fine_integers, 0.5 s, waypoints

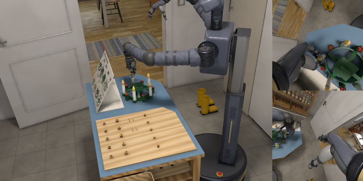R 481 -167 481, 0 0 -100, 100 0 0, 96, tips 15 -12 123, 21 106 124, 4 106 125, -13 107 122, -28 104 102. L 624 53 123, -5 43 -90, -11 89 44, 13, tips 16 -33 124, 24 -60 125, 6 -61 126, -10 -42 56, -22 -42 51. Base. Camera -154 1746 1161, 35 -77 -54, -93 -36 -8
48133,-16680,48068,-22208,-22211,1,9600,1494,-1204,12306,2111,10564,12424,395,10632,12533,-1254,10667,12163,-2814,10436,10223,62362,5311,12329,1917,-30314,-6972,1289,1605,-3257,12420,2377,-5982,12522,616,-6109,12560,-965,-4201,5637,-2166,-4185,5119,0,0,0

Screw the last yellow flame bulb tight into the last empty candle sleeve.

48121,-16679,48019,-22210,-22212,-2,9600,1492,-1200,12307,2113,10562,12425,393,10631,12533,-1256,10666,12164,-2815,10434,10224,62165,5430,12287,-15783,-28862,-6691,28,1603,-4482,12064,2265,-5468,12370,599,-5316,12183,-1020,-4255,5584,-2104,-4149,5133,-20,-1,2
